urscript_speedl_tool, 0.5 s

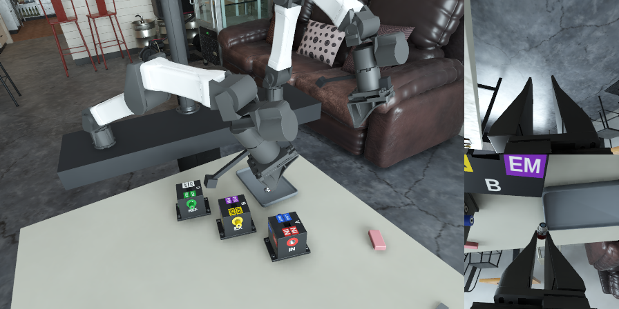R 53 456 547, 48 85 20, -25 -9 96, 11. L 315 419 754, 20 95 -25, 61 8 79, 24. Camera 522, -5 55 83, 100 8 0

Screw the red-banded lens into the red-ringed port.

speedl(in_tool([-0.037, -0.125, -0.052, 0.18, -0.57, 1.24]), a=5) # right
rq_move(253) # right
speedl(in_tool([0.000, 0.000, 0.000, 0.00, 0.00, 0.00]), a=5) # left
rq_move(172) # left
